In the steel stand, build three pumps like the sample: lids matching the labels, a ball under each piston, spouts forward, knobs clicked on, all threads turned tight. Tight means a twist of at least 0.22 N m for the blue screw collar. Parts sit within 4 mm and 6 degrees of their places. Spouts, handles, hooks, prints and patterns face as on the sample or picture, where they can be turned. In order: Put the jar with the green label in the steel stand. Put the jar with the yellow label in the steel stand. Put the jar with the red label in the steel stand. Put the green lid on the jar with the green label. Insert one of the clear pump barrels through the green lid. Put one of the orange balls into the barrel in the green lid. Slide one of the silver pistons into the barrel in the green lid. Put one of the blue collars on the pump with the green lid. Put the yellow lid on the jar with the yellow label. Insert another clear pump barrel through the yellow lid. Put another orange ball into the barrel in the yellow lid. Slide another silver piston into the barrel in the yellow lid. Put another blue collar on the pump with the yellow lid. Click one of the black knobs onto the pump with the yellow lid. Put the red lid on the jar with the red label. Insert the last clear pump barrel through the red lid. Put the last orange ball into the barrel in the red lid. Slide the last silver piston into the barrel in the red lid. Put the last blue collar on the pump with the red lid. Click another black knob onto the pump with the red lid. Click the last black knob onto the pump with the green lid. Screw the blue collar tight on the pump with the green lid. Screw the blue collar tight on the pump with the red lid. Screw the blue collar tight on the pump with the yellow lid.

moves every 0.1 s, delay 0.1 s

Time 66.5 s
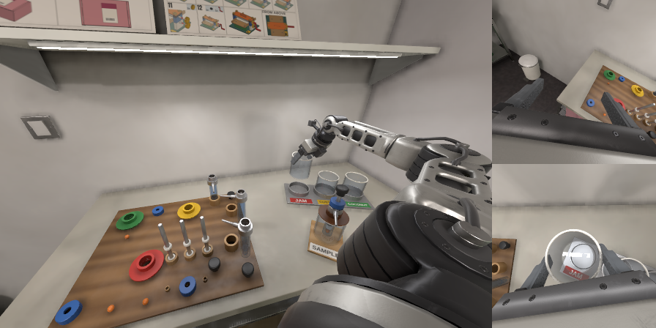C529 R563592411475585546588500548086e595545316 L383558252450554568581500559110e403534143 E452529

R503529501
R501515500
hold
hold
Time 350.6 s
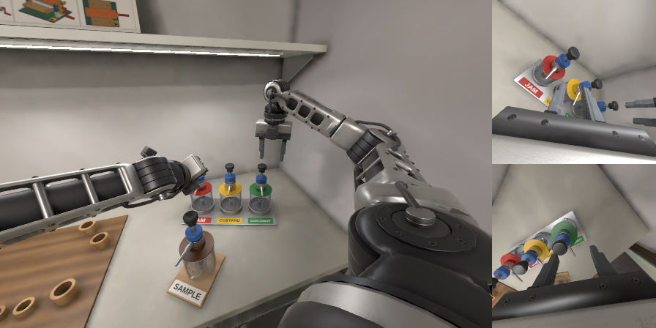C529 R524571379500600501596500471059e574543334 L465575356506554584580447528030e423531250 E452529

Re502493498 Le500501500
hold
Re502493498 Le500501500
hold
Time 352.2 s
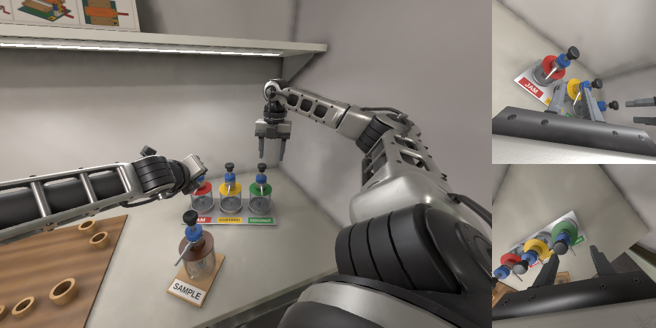C529 R522570379500600500596500473059e574533333 L464575356507554584581448526030e422531249 E452529

R448496503500483500500 L474537499502513510500
R444498504500482500500 L480542508502513511500e502513503
R443499503500481500500 L490538518501512510500e518510512
R444500503500481500500 L498525521501510508500
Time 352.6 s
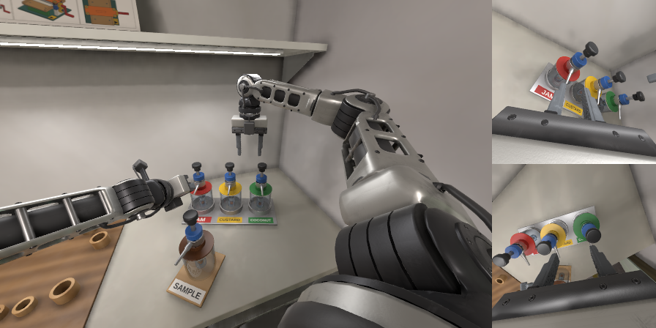C528 R502568381501600500600499497059e559525339 L455589356514554583591460511030e420536248 E452529

R444501503500481500500 L501515517501507506500e518516511
R443502503500481501500 L501506510
R444504503500481501500
R448508503500482501500
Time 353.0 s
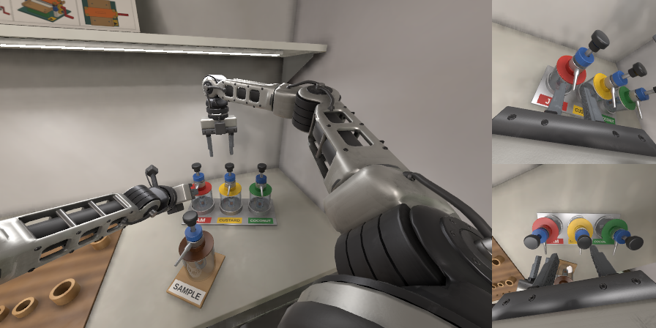C529 R477569382501600500597499526059e535522341 L455597363518554582595467500030e427542253 E452529

R454512503501484500500 L500499500501500500500
R468514502501487500500
R482514501500491500500 L500500500
R494509502
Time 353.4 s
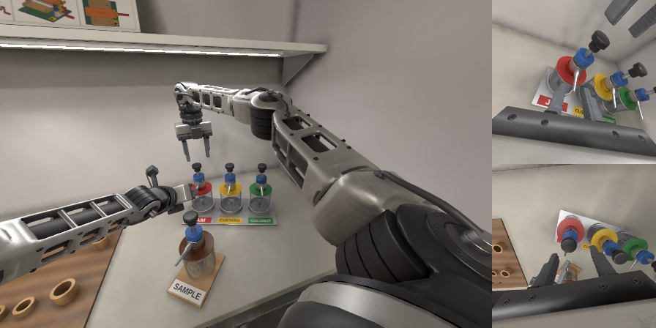C529 R458573383501600500587499549059e513525338 L455597363518554582595468500030e427542253 E452529

R498503501
hold
hold
R501500500500478501500 L501502504
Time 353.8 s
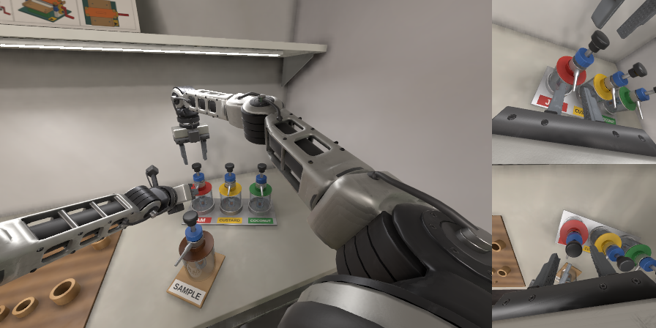C529 R455576383501600500586500552059e510527337 L455597363518554582595468500030e427542253 E452529

R501500500500455501500 L502505508
R500500501500447500500 L503506510
R500502501500451500500 L502506509
R499508500500469500500 L501506509
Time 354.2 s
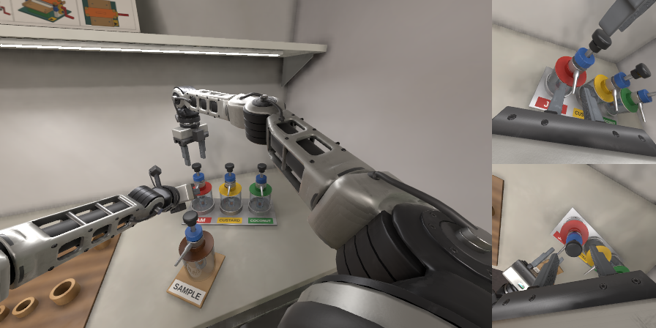C529 R456576383500600500557500582059e511527338 L455598366518554582595468500030e430546254 E452529

R501516500 L501505508
R501522500500498500500 L502503505
R501524500 L500501502
R500524500
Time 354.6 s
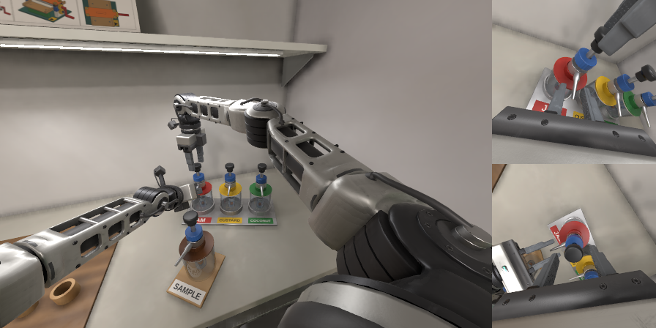C529 R456582383500600500522500597059e512530339 L456601369519554582595467500030e434552255 E452529

R500524501
R500521501
R500516500
R500508499
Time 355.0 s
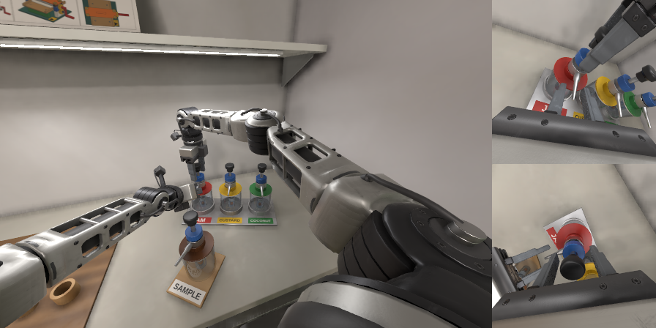C529 R456592384500600500522500597059e513535339 L456601369519554582595467500030e434552255 E452529

hold
hold
R500499501500500500460 L500500500500500500470
R500500501500500500460
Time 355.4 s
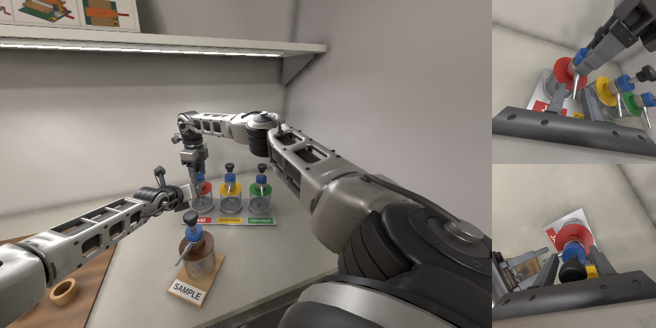C529 R456594383500600500522500597059e513536340 L456601369519554582595468500030e434552255 E452529

R499500500500500500460
R500500500500500500490
R500500500501500500490
R500500500501500500490
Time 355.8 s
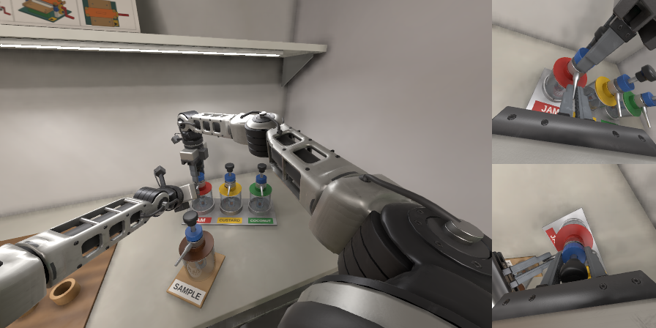C529 R456594384500600499523500597041e513536339 L456601369519553583595467500006e434552255 E452529

hold
R500500500
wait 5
L499500501
hold
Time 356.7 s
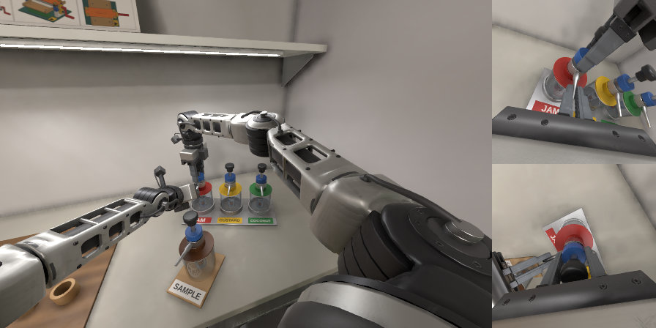C529 R456594383500600500522500597041e513536340 L456601369519553582595467499006e434552255 E452529

hold
R500501500500508500500
R500501500500518500500
R500501500500533500500
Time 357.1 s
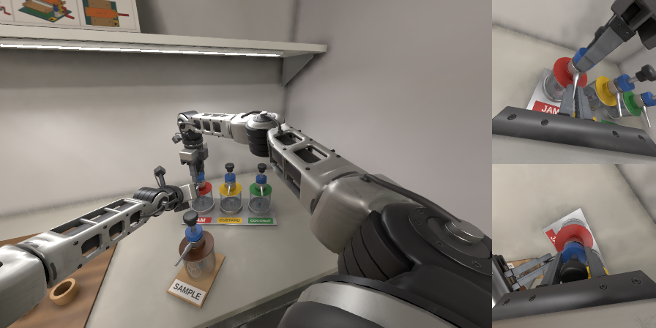C529 R456594384500600500531500595041e513536340 L456601369519553582595468499006e434552255 E452529

R500502500500545500500
R500502500500550500500
R500502500500551500500
R500502500500551500500e500495499
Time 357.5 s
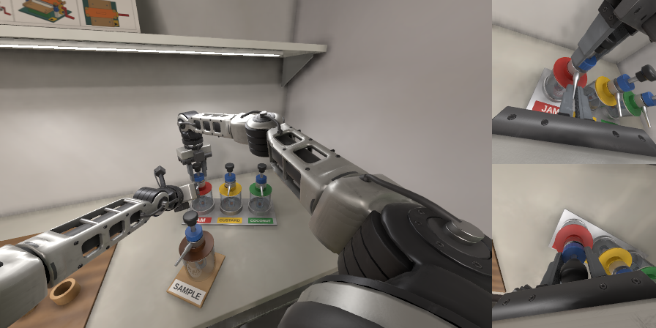C528 R456594384500600500583500556041e513536340 L456601369519553582595467499006e434553255 E452529

R500502500500552500500
R500502500500552499500
R500502500500551499500
R500502500500551500500
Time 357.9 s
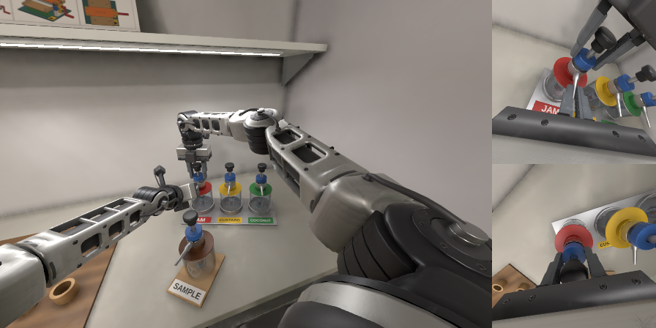C529 R456594384500600500598500483041e512534339 L456600369519553582594467499006e434552255 E452529

R501502500500552500500
R501502500500552500500
R501502500500552500500
R501502500500552499500
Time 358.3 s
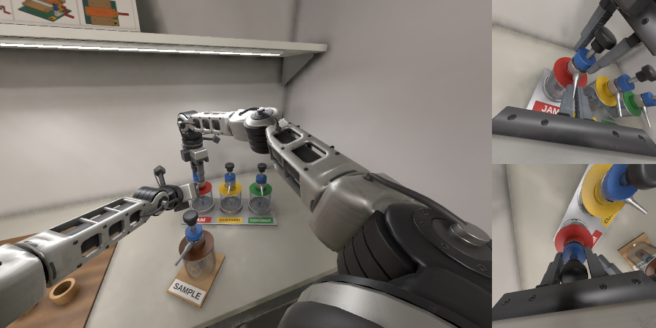C528 R456594384500600500558500419041e512533339 L456600369519553582595467499006e434552255 E452529

R501502500500551499500
R501502500500551500500
R501502500500548500500
R501502500500531500500
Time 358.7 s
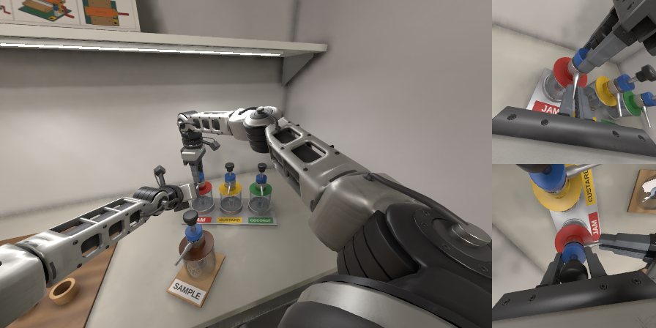C528 R456594384500600500486500401041e512533339 L456600369519553582595468499006e434552255 E452529

hold
hold
hold
R501502500500500499513
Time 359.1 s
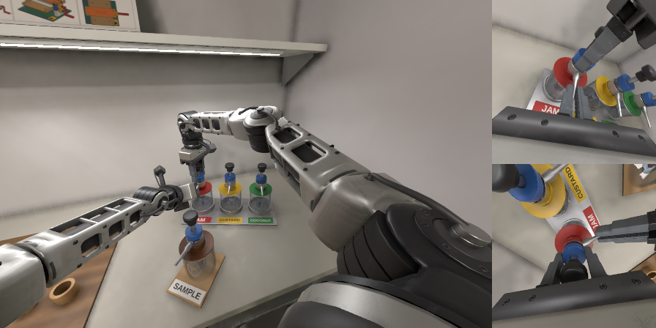C528 R456594384500600500468500405041e512532339 L456600369519553582595468499006e434552255 E452529

hold
hold
R500499500
R500499500500487501500
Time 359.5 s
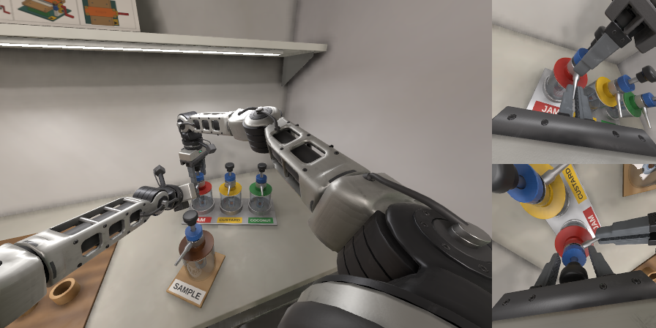C529 R456594383501600500468500405054e512533339 L456600370519554582595467500006e434552255 E452529

R500499500500466500500
R500500500500451500500
R499500500500446500500
R500501501500445500500
